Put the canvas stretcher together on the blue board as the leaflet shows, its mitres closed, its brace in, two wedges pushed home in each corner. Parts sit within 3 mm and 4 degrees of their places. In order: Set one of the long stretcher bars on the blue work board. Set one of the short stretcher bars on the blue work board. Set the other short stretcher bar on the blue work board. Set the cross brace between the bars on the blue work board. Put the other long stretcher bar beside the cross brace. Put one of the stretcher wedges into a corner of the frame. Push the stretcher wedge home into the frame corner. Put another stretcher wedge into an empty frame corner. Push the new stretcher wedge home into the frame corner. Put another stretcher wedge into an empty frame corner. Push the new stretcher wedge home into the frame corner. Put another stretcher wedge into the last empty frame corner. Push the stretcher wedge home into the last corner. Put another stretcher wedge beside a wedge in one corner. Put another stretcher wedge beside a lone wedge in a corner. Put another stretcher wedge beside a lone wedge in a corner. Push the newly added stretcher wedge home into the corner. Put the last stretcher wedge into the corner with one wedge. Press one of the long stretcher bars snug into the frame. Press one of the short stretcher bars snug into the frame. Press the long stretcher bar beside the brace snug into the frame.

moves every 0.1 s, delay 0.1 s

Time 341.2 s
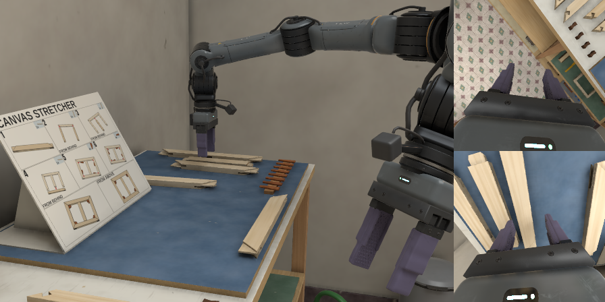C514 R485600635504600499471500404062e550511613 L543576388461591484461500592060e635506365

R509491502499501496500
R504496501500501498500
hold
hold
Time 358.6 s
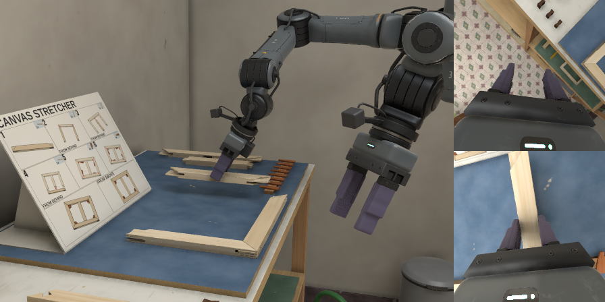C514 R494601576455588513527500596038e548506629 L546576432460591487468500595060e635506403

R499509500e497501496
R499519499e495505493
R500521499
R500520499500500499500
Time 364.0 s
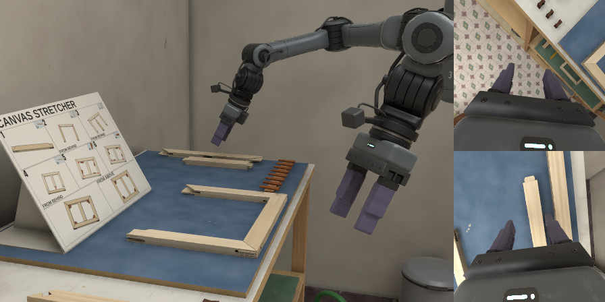C514 R493594649457590512527500596063e588511668 L546576432460591487468500595060e635506403

R499500507
hold
R500500500
hold
hold
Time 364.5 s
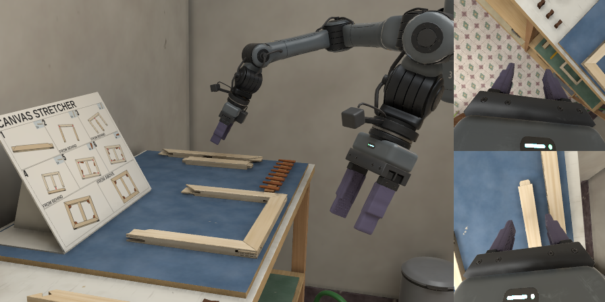C514 R493594651457590512527500596063e589512668 L546576432460591487468500595060e635506403

hold
R500512499
R500523499499500499500
R501527500
R500526500
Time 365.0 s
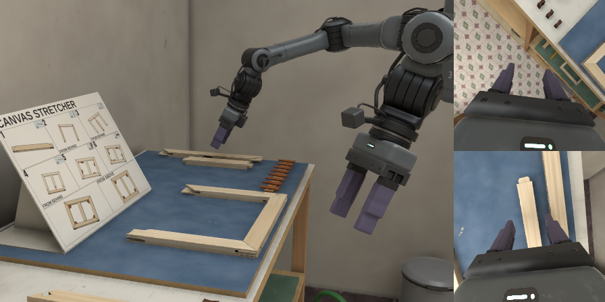C514 R493600650458590512527500596063e586512667 L546576432460591487468500595060e635506403

R500525500
R500521499
R500516500
R501511500
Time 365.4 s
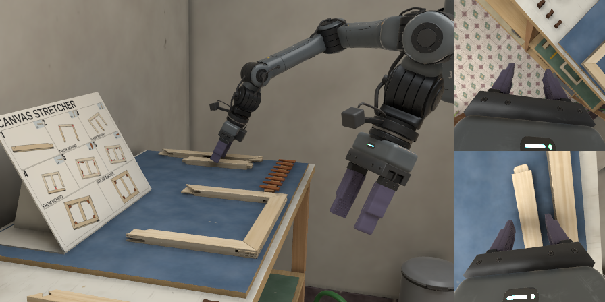C514 R493610650458590512527500596063e584512666 L546576432460591487468500595060e635506403

R501505500
R500501500
hold
R500500500500500500460
R500500500500500500460
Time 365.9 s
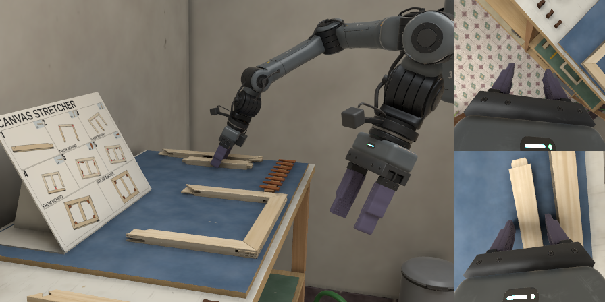C514 R493613650458590512527500596063e583512665 L546576432460591487468500595060e635506403

R500500500500500500460
hold
R500500500500500500460
R500500500500500500460
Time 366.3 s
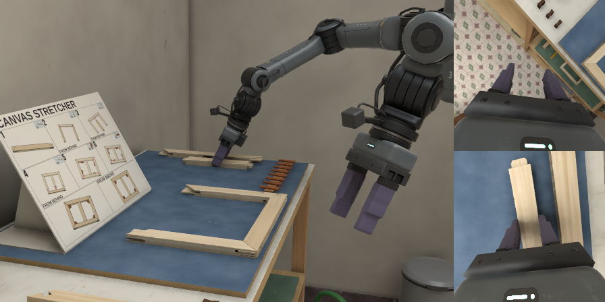C514 R493613650458590512527500596039e583512665 L546576432460591487468500595060e635506403

hold
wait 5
R500485500
R499471499
R499467491
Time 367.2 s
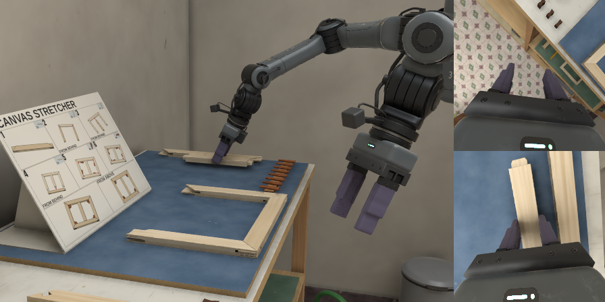C514 R493608650458590512527500596039e584512666 L546576432460591487468500595060e635506403

R499470480
R498482465
R497494454
R497500450
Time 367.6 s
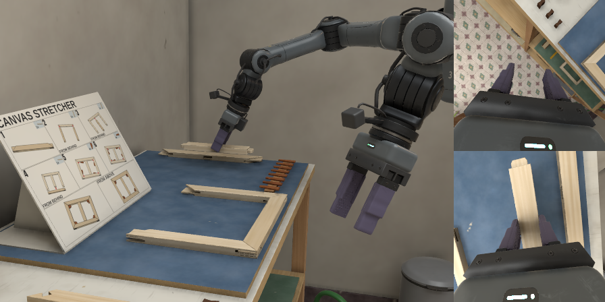C514 R492598636458590512527500596039e581511664 L546576432460591487468500595060e635506403

R498501450
R498501450e470495478
R497501449e468493475
R497501450
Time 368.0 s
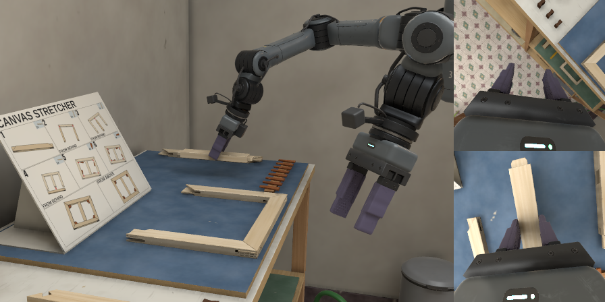C514 R491599617458590512527500596039e572510658 L546576432460591487468500595060e635506403

R498502450
R499502450
R498501449
R498501450
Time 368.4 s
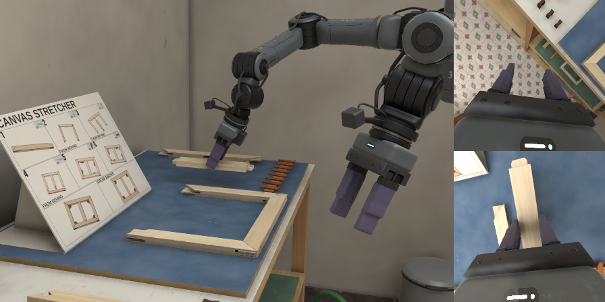C514 R490600595458590512527500596039e559508645 L546576432460591487468500595060e635506403

R497501450e474498460
R498502450e477498458
R498501450e479500457
R498501450
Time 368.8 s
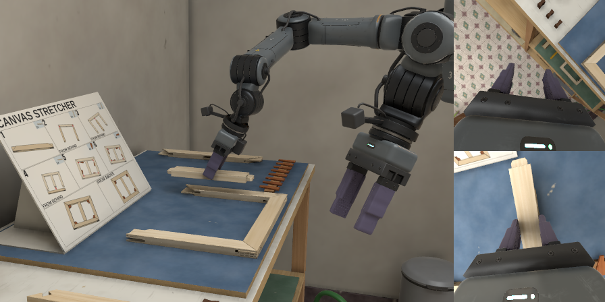C514 R489600572458590512527500596039e547508628 L546576432460591487468500595060e635506403

R498501450
R498501450
R498501451
R498501457
